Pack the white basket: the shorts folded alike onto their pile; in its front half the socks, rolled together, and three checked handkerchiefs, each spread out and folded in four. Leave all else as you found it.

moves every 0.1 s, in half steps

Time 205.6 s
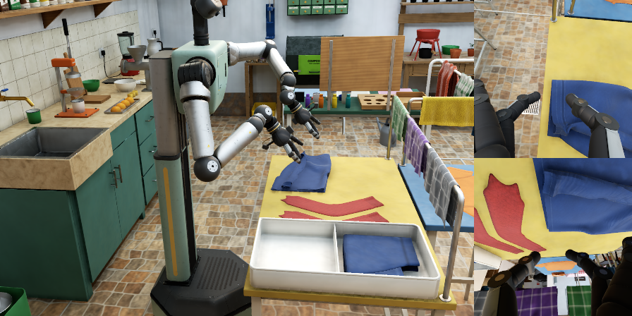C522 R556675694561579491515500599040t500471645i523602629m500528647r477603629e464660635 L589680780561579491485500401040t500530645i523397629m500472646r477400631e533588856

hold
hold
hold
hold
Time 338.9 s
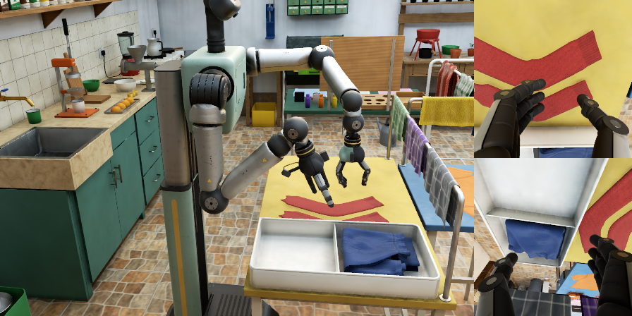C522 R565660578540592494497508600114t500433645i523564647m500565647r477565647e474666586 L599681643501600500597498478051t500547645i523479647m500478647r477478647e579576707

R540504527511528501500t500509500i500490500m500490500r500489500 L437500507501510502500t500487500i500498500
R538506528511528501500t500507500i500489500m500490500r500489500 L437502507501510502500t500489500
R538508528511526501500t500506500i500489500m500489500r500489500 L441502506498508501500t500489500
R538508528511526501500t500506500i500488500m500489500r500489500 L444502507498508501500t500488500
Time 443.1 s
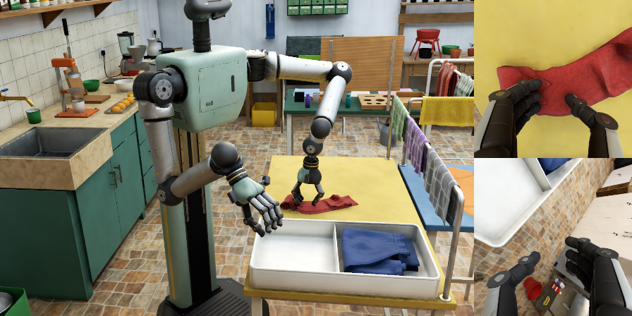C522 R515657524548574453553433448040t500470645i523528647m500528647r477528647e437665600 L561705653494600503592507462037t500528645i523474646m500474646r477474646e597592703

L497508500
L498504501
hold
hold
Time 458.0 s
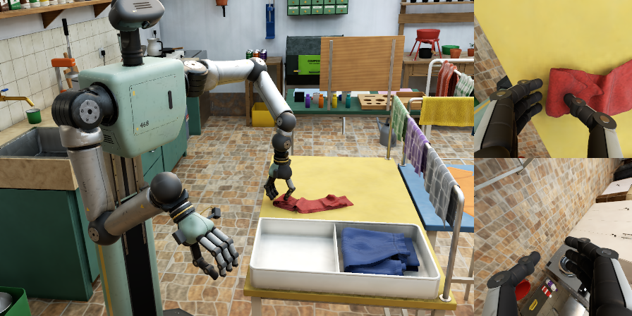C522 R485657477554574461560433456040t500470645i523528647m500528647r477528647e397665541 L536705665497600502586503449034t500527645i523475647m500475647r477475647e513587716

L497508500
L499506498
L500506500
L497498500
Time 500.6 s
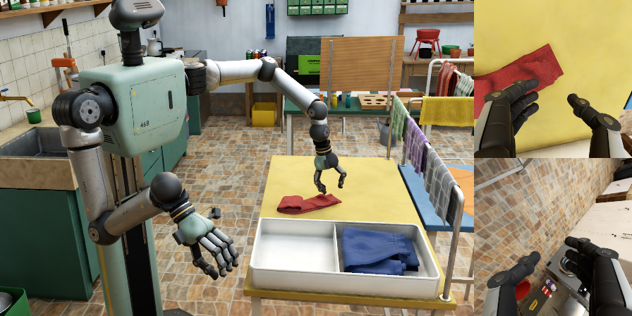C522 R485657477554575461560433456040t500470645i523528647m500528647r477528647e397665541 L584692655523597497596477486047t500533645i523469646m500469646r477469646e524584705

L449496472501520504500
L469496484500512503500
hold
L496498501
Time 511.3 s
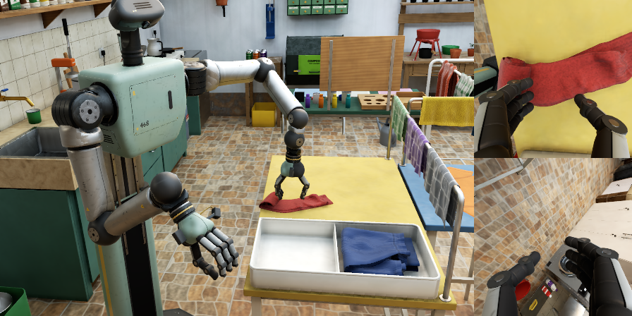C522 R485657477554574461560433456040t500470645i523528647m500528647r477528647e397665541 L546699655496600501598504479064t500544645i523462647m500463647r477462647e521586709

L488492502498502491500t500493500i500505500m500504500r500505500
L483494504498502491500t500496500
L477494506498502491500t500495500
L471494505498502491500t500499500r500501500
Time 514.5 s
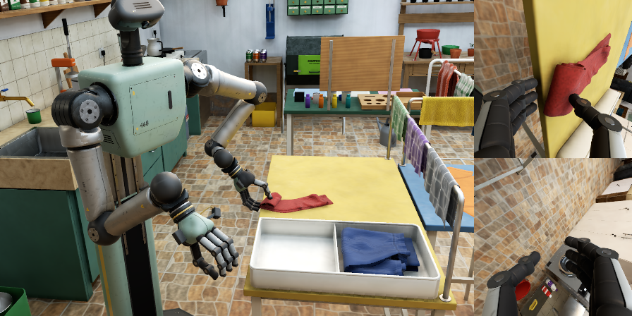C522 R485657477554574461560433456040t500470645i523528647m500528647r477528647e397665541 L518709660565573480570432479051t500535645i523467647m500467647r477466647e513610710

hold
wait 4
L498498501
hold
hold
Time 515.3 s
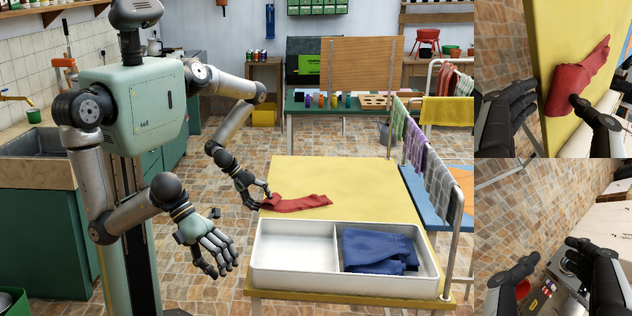C522 R485657477554574461560433456040t500470645i523528647m500528647r477528647e397665541 L518708661566573481570432480051t500535645i523467647m500467647r477466647e513610710

hold
L499500498
L499504498
L497506500e494502505
L497506500e492500509
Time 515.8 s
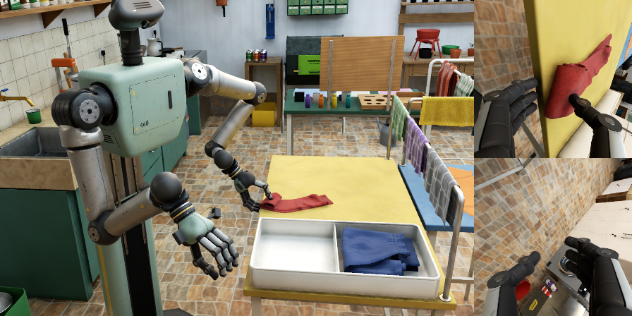C522 R485657477554574461560433456040t500470645i523528647m500528647r477528647e397665541 L518710660566573481570432480051t500535645i523467647m500467647r477466647e512610710

L497506503e495500507
L497506500500502500500e495502504
L497506500e495502504
L497506500e495502504
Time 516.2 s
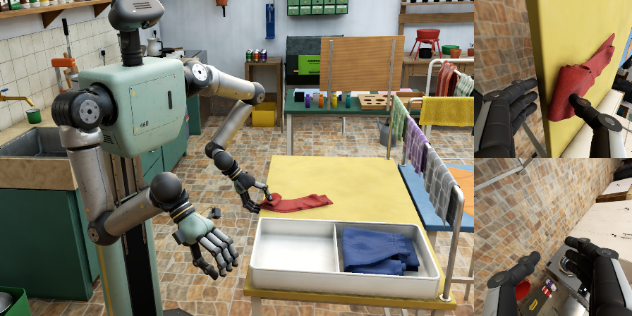C522 R485657477554574461560433456040t500470645i523528647m500528647r477528647e397665541 L518711661565573480570432479051t500535645i523467647m500467647r477466647e511611712

L499506498e495502504
L497506500e494504502
L497506500e494504502
L499506498t500499500e494502502
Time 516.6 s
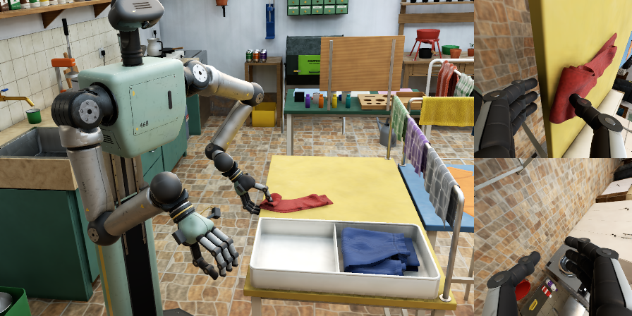C522 R485657477554574461560433456040t500470645i523528647m500528647r477528647e397665541 L518713661566573480570431479051t500536645i523467647m500467647r477466647e510611712

L497498500e502498499
L497494500t500498500
hold
Lt500497500
hold
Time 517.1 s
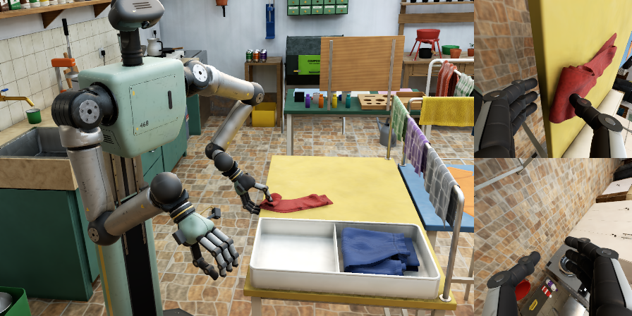C522 R485657477554574461560433456040t500470645i523528647m500528647r477528647e397665541 L518712661565573480570432479051t500535645i523467647m500467647r477466647e510611712

hold
R497498500 L497500500
L497502500
L494502499503502500500e492502506
L493502501e490500510
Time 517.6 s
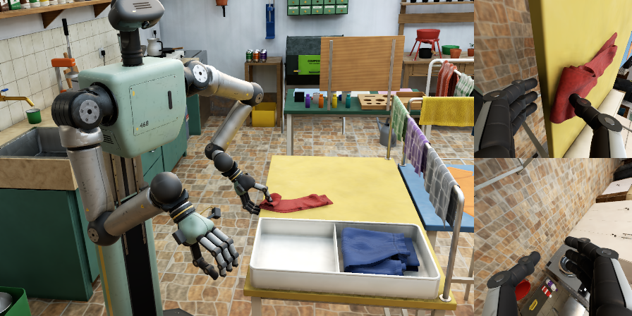C522 R485657477554575461560433456040t500470645i523528647m500528647r477528647e397665541 L518713661565573480570432478051t500536645i523467647m500467647r477466647e509611713

L490500503500502500500e491500508
L488500502499504498500t500496500e492502506
L487500503e491506505
L483500504500502500500t500496499e491506505
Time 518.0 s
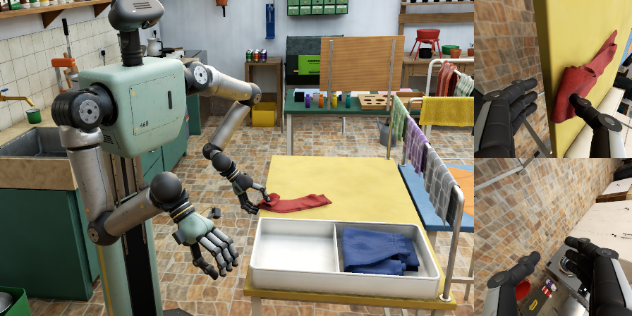C522 R485657477554574461560433456040t500470645i523528647m500528647r477528647e397665541 L516713661566572479569431477052t500536645i523467647m500467647r477466647e507612714

L480500503500502500500t500495499e491506505
L480500503500504500500e491506505
L478500505e488508504
L478500505500502500500e488508504
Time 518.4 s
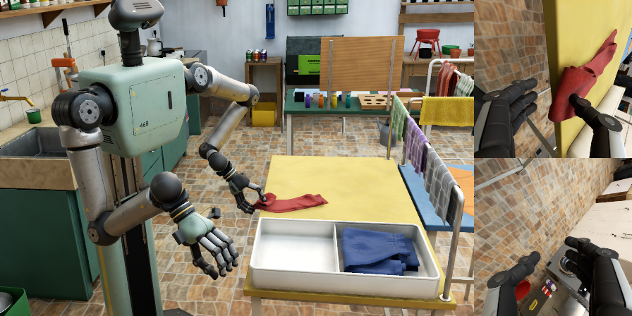C522 R485657477554574461560433456040t500470645i523528647m500528647r477528647e397665541 L512713662565572477568431476051t500535645i523467647m500467647r477466647e505614715

L484500503
L493500501
hold
hold
L497500500500502497500t500498500i500502500m500502500r500502500
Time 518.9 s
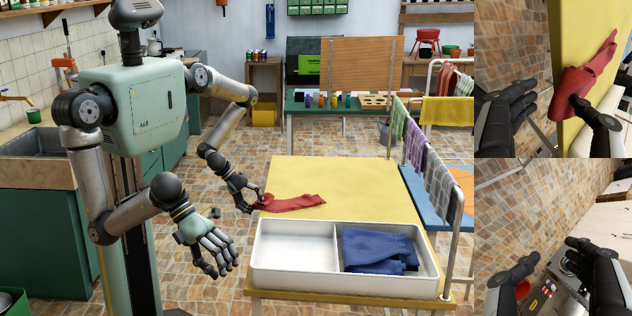C522 R485657477554575461560433456040t500470645i523528647m500528647r477528647e397665541 L511713662565572477568431476051t500535645i523467647m500467647r477466647e504614716

L500498500499502496500t500499500i500505500m500505500r500505500
L502498499499500496500t500499500r500505500e490506503
L502498499498500494500t500499500i500505500m500505500r500506500e487508506
L502498499498500494500t500500501i500505500m500505500r500506500e485508507
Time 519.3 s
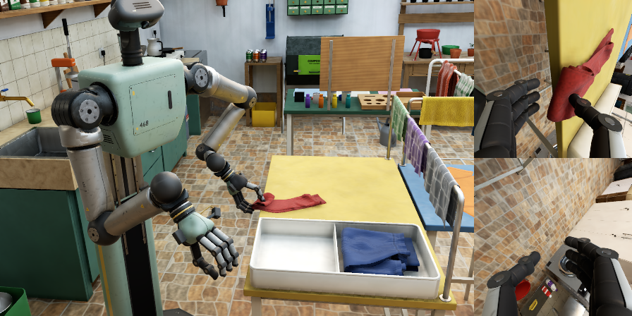C522 R485657477554574461560433456040t500470645i523528647m500528647r477528647e397665541 L511713662568569476565428476046t500535645i523471647m500472647r477471647e502616716

L502496499499500496500t500500501i500505500m500505500r500506500e485506507
L500496497499500496500t500500499i500505500m500505500r500506500e483504508
L500496497498500494500t500500499i500505500m500505500r500506500e483506508
L500498497498500494500i500505500m500505500r500506500e483506508
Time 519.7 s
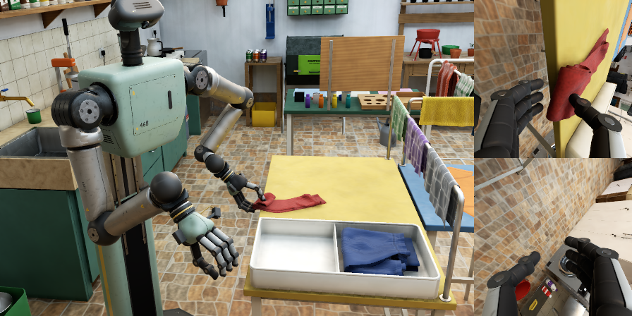C522 R485657477554574461560433456040t500470645i523528647m500528647r477528647e397665541 L512712662571566475562425477040t500535645i523477647m500477647r477478647e499617718

L502496499498500494500i500505500m500505500r500506500e487506506
Li500505500m500505500r500506499e491500508
L500494500i500505500m500505500r500506499
Li500505500m500505500r500506500
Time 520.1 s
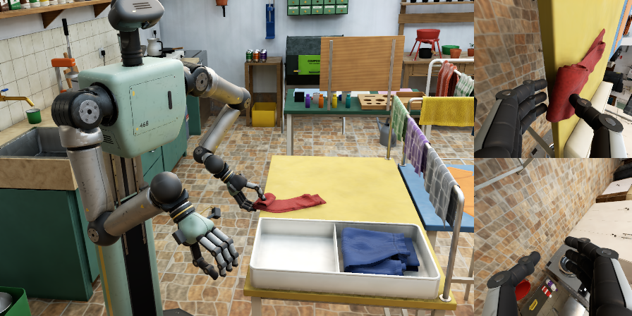C522 R485657477554574461560433456040t500470645i523528647m500528647r477528647e397665541 L512712662572564474561423478036t500536645i523482647m500482647r477484647e497617719

L500494497i500505500m500505500e498492507
L500492497i500505500m500505500r500504500e492492509
L500492500i500505500m500505500r500505500e493492508
L499492498i500505500m500505500r500505500e495494507
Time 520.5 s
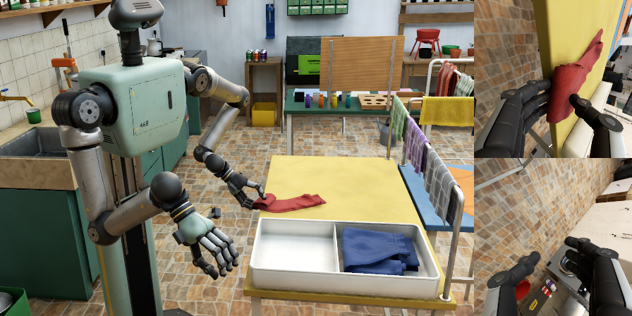C522 R485657477554574461560433456040t500470645i523528647m500528647r477528647e397665541 L513710662572564474560423478029t500535644i523488647m500489647r477490647e495616721

L499492498501500502500i500505500m500505500r500505500e499490506
L499490498504500505500i500505500m500505500r500505500e503482507
L500490500502500506500i500505500m500505500r500506500
L500490500501500507500i500501500m500505500r500506500
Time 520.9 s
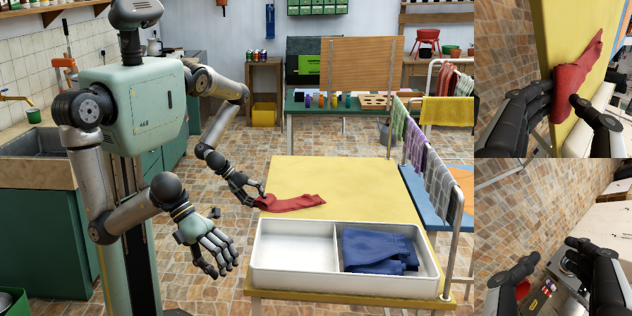C522 R485657477554574461560433456040t500470645i523528647m500528647r477528647e397665541 L513709661570567475563426477024t500535644i523492647m500494647r477496647e496613722

L500490500502500506500m500506500
Lt500498500i500502499m500501499r500501499
L497496500501500502500t500494500i500505499m500502499r500502499
Lt500491499i500506498m500502498r500503498
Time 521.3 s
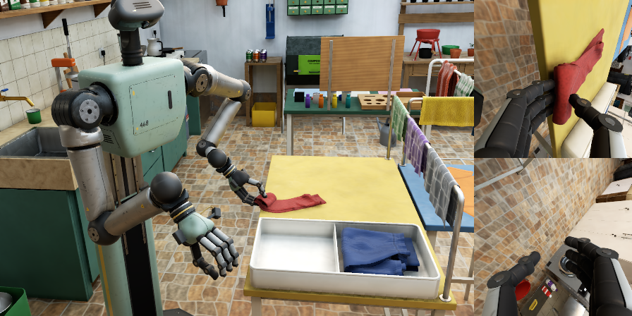C522 R485657477554574461560433456040t500470645i523528647m500528647r477528647e397665541 L513707661568569476565428476019t500534644i523495646m500498646r477500646e497610722

L497498500t500491498i500505498m500503498
Lt500492499i500505499m500504499r500504499
Li500504499r500503499
Lm500504499
Lt500495499i500503499m500504499
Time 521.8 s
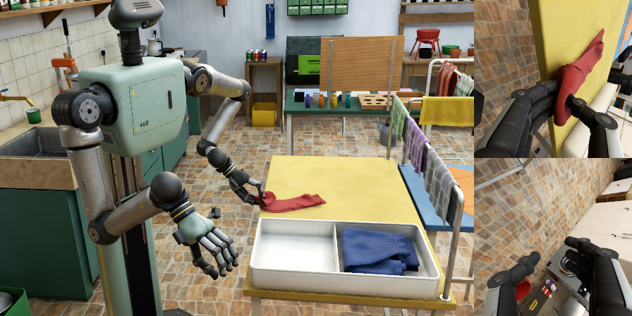C522 R485657477554574461560433456040t500470645i523528647m500528647r477528647e397665541 L513707661568570476565428476008t500526644i523502645m500500646r477503645e497610722

Lm500504499
Li500503500
Lt500495499
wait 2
L499490498503502510500t500494499
L500482497508502522500
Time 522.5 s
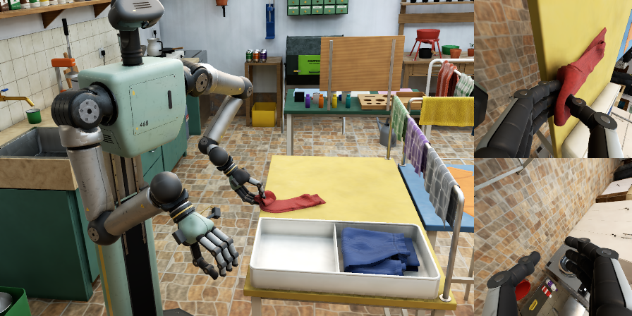C522 R485657477554574461560433456040t500470645i523528647m500528647r477528647e397665541 L513706661563574477569432474008t500526644i523503645m500501646r477503645e499607723

L503480497508502527500
L503480497508502527500
L503478497510502528500m500504498
L502480496510502528500
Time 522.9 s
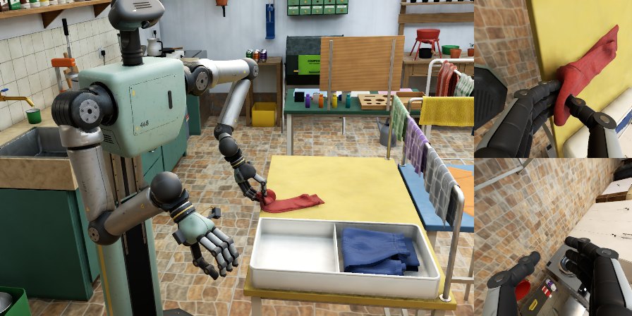C522 R485657477554574461560433456040t500470645i523528647m500528647r477528647e397665541 L514703661547586482581450469008t500526644i523503646m500500646r477503645e505588723

L503482497508502527500
L503484497510504528500
L506486498511504527500e510452490
L507486497511502527500
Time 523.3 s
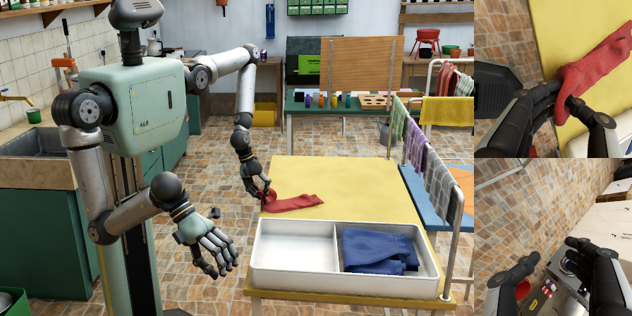C522 R485657477554574461560433456040t500470645i523528647m500528647r477528647e397665541 L515700660529595488588468464008t500525644i523503646m500500646r477503645e507574722

L506486495513502528500
L511486494513502528500
L512488493513502528500
L514490492513502528500
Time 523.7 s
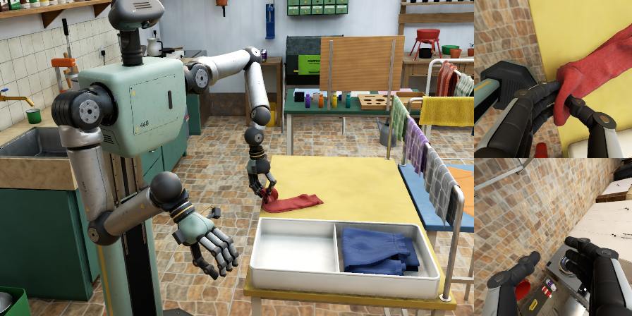C522 R485657477554574461560433456040t500470645i523528647m500528647r477528647e397665541 L518697659509600496592490461008t500525644i523503646m500500646r477503645e509577721

L514490492511502527500
L514492492511502527500
L512494493513502526500
L512494493513500526500
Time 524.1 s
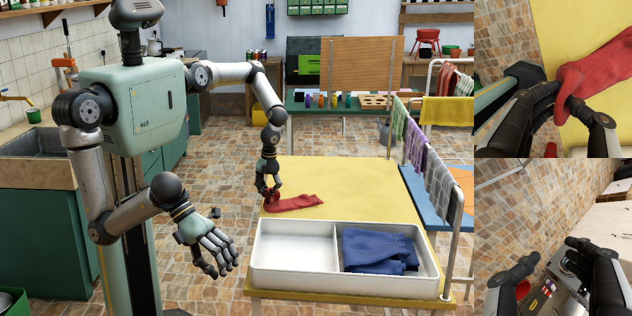C522 R485657477554574461560433456040t500470645i523528647m500528647r477528647e397665541 L521696657489599504591512460008t500525644i523503646m500500646r477503645e511590718

L509496492509500521500
L506498495507500515500e517538473
L503498495507502512500e524514473
L505496493506502511500e531498468
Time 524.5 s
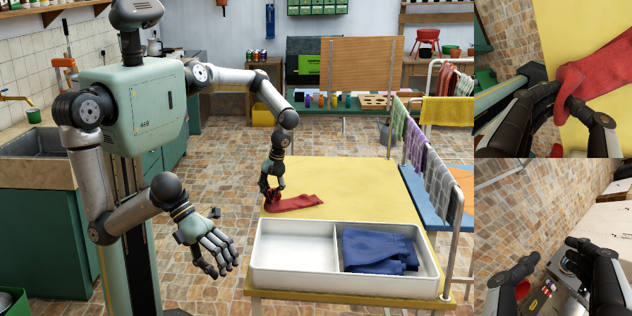C522 R485657477554574461560433456040t500470645i523528647m500528647r477528647e397665541 L523695656477597510588525461008t500525644i523503646m500500646r477503645e515598712

L507498492504500512500e532490467
L509500495506500513500e532486467
L509498495507500512500e532488464
L509498495507500512500e531488462
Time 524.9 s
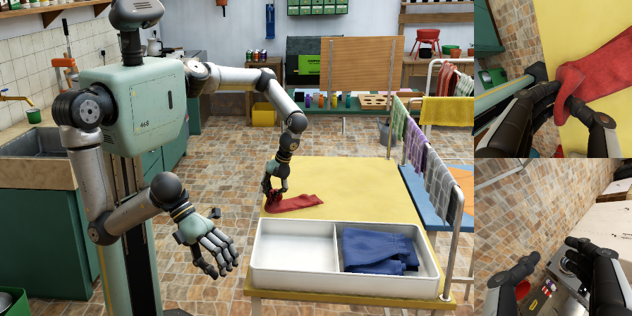C522 R485657477554575461560433456040t500470645i523528647m500528647r477528647e397665541 L525695655468594514586535462008t500525644i523503646m500500647r477503645e522595705

L511498494508500517500e538488449
L514500492510500522500e544484434
L517500492512500524500e547484421
L515502493512500524500e543486417
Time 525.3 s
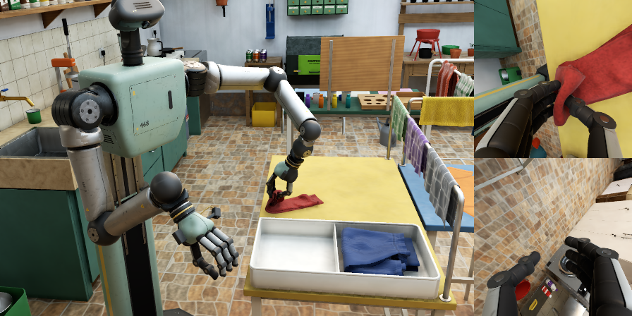C522 R485657477554574461560433456040t500470645i523528647m500528647r477528647e397665541 L529695654452585521578552465008t500525644i523503646m500500647r477503645e531592692

L509504495512500524500e538494413
L507506497513500526500e535500400
L506510495513500526500e527512393
L506514495512500524500e519520390
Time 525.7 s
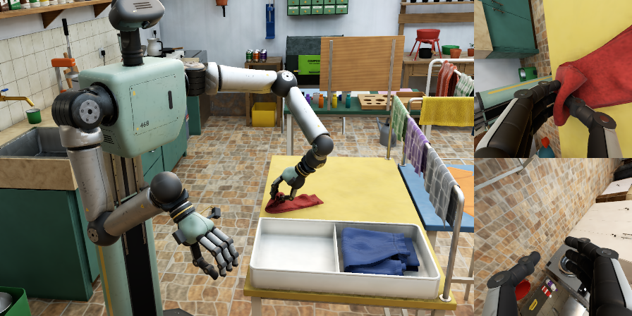C522 R485657477554574461560433457040t500470645i523528647m500528647r477528647e397665541 L530697653437572528566569471007t500525644i523503646m500500647r477503645e539592671

L503510497508502517500e509514416
Le502510465
L497498500500500500500
hold
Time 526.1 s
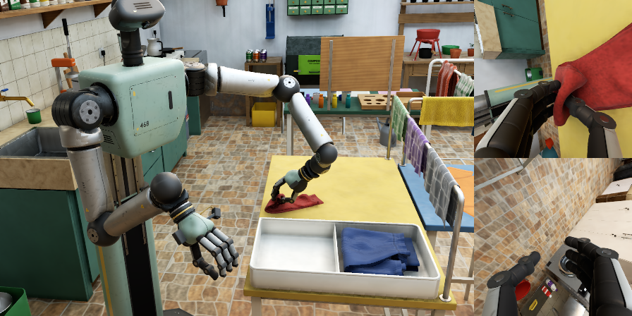C522 R485657477554574461560433457040t500470645i523528647m500528647r477528647e397665541 L531698652433568530562573473007t500525644i523503646m500500647r477503645e540594662

hold
hold
hold
hold
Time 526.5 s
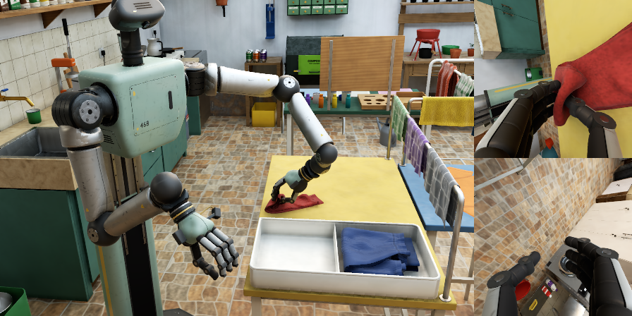C522 R485657477554575461560433456040t500470645i523528647m500528647r477528647e397665541 L531698652433568530562573473007t500525644i523503646m500500647r477503645e540594662

L496498501
hold
hold
hold
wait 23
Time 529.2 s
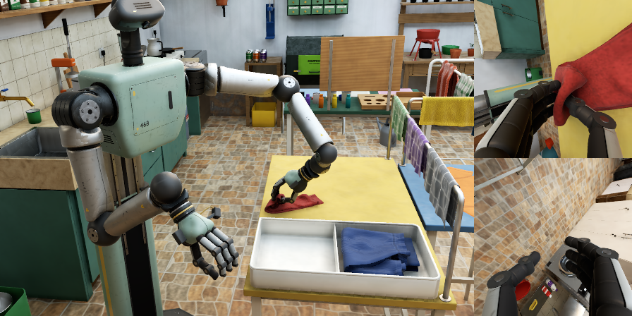C522 R485657477554574461560433456040t500470645i523528647m500528647r477528647e397665541 L531698652433568530562573472007t500525644i523503646m500500647r477503645e540594662

L499500498495498491500e501480517
L503502497491498479500
L503500497488496476500
L502502499490496478500
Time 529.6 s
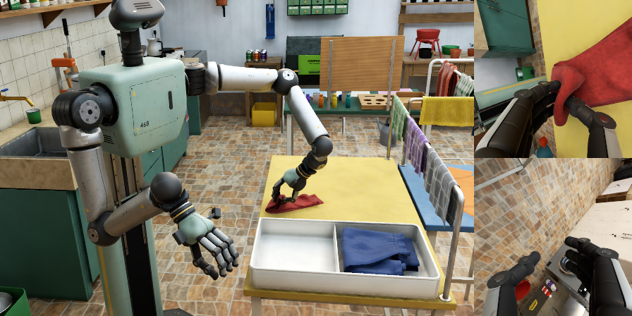C522 R485657477554574461560433456040t500470645i523528647m500528647r477528647e397665541 L532699652441577525571564470007t500525644i523503646m500500647r477503645e539589671

L502502496488496476500
L502502496488498476500
L500502497490498475500
L499502498491496476500
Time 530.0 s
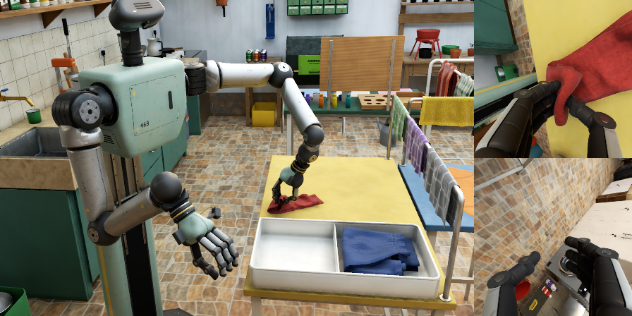C522 R485657477554575461560433456040t500470645i523528647m500528647r477528647e397665541 L533700651456588517582547467007t500525644i523503646m500500646r477503645e535586684

L497502500491496476500
L497504500491496476500
L497504500491496476500
L497504500490498475500e472510548
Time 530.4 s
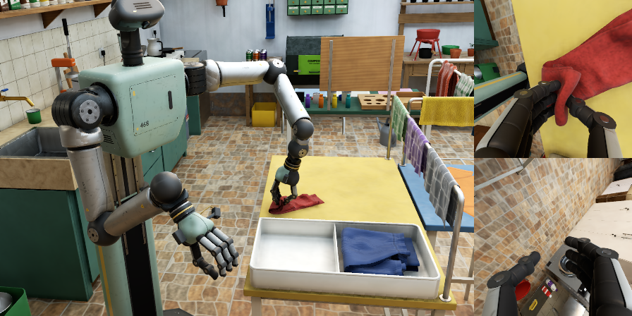C522 R485657477554574461560433456040t500470645i523528647m500528647r477528647e397665541 L534702651473596510590529467007t500525644i523503645m500500646r477503645e530585695

L496504501491498476500
L494506502491496476500
L496506501490496475500
L496504501491498476500
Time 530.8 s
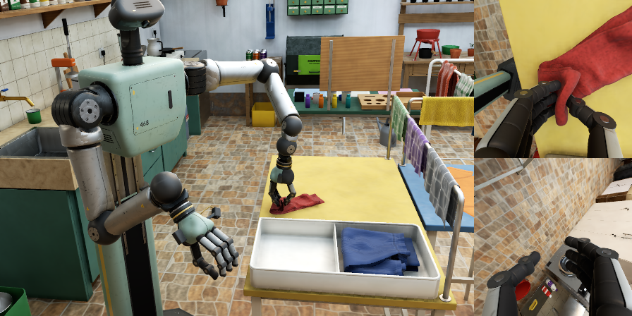C522 R485657477554574461560433456040t500470645i523528647m500528647r477528647e397665541 L534703651488599504594512467007t500525644i523503645m500500646r477503645e524586705

L496502501496498485500
hold
hold
hold
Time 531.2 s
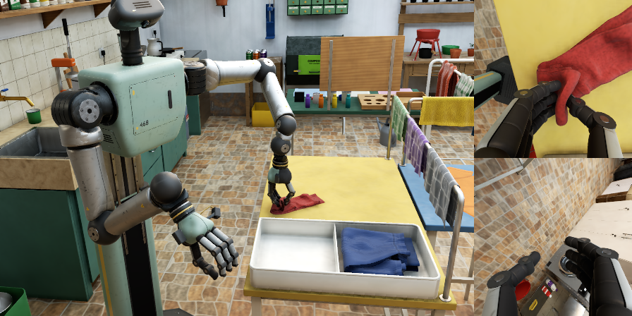C522 R485657477554574461560433456040t500470645i523528647m500528647r477528647e397665541 L534704651497600501595503468007t500525644i523503645m500500646r477503645e522586708

hold
hold
Lt500508501
hold
Lt500508501
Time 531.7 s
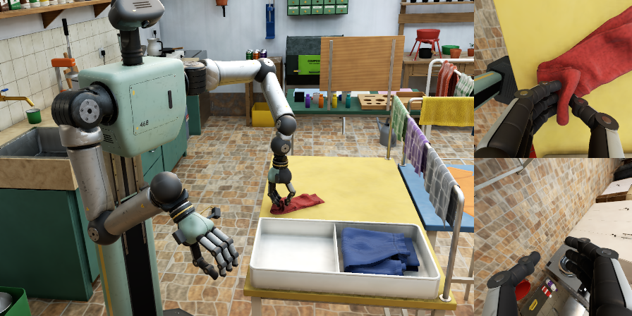C522 R485657477554574461560433456040t500470645i523528647m500528647r477528647e397665541 L534704651497600501595503468012t500532645i523504645m500502645r477504645e522586708

Lt500508501
Lt500508501
Lt500508500
Lt500508500
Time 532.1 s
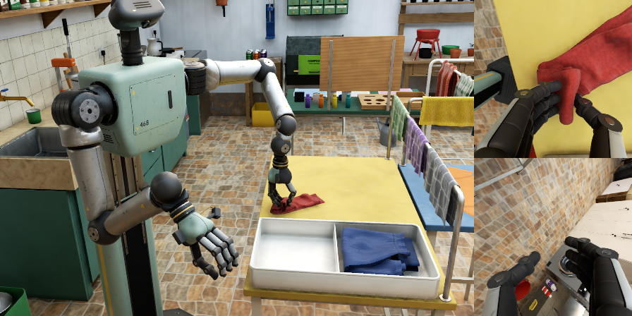C522 R485657477554574461560433456040t500470645i523528647m500528647r477528647e397665541 L534704651497600501595503468019t500540646i523504645m500504645r477504644e522586708

Lt500509500
Lt500509500
Lt500509499
Lt500509499
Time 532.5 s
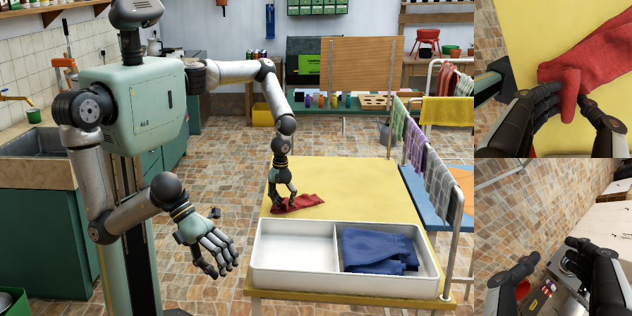C522 R485657477554574461560433456040t500470645i523528647m500528647r477528647e397665541 L534704651497600501595503468028t500549646i523504645m500504645r477504644e522586708

Lt500509499
hold
Lt500505500
Lt500504500
Lt500504500
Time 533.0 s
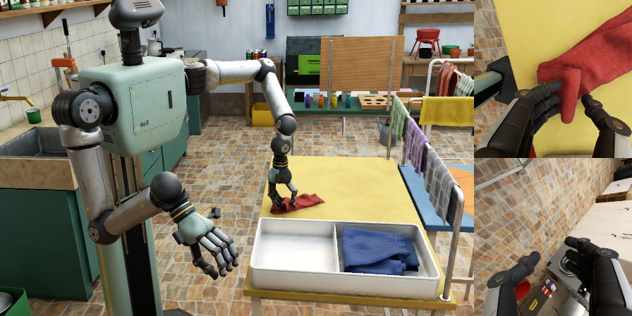C522 R485657477554574461560433456040t500470645i523528647m500528647r477528647e397665541 L534704651497600501595503468036t500558645i523504645m500504645r477504644e522586708

Lt500504500
Lt500504500
L497494500
L499484498t500503500
L500474500t500503500
